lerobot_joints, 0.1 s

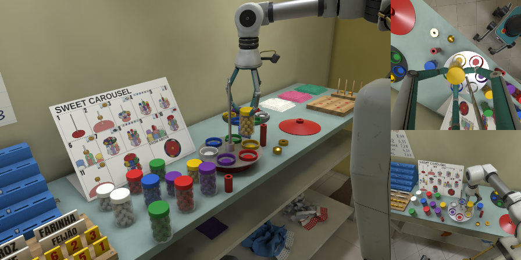R joints 127 54 -121 92 -73 84 114, 556 -287 176, 2 -1 -100, -13 99 -1, 43, tips 0 -28 198, 24 15 199, -25 14 199. Torso joints 288. Base. Camera -36 434 527, 70 -58 -41, -66 -75 -6
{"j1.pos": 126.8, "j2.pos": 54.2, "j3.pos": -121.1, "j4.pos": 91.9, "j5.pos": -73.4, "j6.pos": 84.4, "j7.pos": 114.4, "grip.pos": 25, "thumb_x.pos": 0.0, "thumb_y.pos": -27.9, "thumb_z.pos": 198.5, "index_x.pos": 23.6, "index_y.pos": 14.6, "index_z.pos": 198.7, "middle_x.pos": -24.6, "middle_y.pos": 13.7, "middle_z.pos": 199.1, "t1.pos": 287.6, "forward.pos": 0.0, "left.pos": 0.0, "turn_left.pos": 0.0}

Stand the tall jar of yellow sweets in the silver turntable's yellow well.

{"j1.pos": 126.3, "j2.pos": 55.8, "j3.pos": -121.8, "j4.pos": 95.4, "j5.pos": -74.3, "j6.pos": 83.3, "j7.pos": 116.3, "grip.pos": 16, "thumb_x.pos": 0.0, "thumb_y.pos": -12.8, "thumb_z.pos": 194.5, "index_x.pos": 3.2, "index_y.pos": 3.2, "index_z.pos": 191.9, "middle_x.pos": -4.1, "middle_y.pos": 1.1, "middle_z.pos": 192.1, "t1.pos": 287.6, "forward.pos": -0.2, "left.pos": 0.1, "turn_left.pos": 0.0}
